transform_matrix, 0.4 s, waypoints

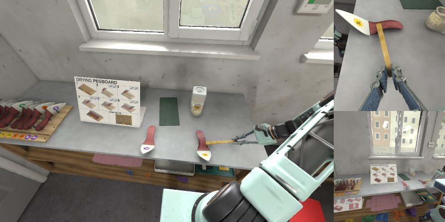R 431 -222 45, 15 58 -80, 95 14 28, 13. Base. Head 6 49. Camera -2 142 761, 66 7 -75, 10 -99 0
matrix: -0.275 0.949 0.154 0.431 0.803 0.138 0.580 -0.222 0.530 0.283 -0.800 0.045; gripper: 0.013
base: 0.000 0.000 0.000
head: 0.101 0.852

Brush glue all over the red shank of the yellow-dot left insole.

matrix: -0.275 0.949 0.153 0.428 0.803 0.140 0.579 -0.201 0.529 0.282 -0.801 0.043; gripper: 0.009
head: 0.098 0.850
